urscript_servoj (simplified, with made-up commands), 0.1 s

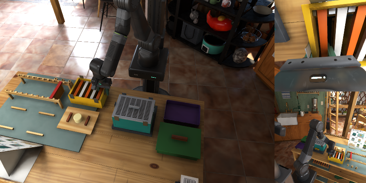R joints 21 37 101 0 42 -21, 433 -216 918, 0 -1 -100, 0 -100 1, 39. Torso joints 489. Base. Camera 1162 173 1893, -62 -15 -77, -22 98 -1
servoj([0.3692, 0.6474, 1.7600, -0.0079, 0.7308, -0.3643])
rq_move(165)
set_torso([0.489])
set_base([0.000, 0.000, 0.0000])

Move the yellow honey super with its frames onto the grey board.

servoj([0.3692, 0.6508, 1.7599, -0.0072, 0.7286, -0.3649])
rq_move(130)
set_base([0.000, 0.000, 0.0002])
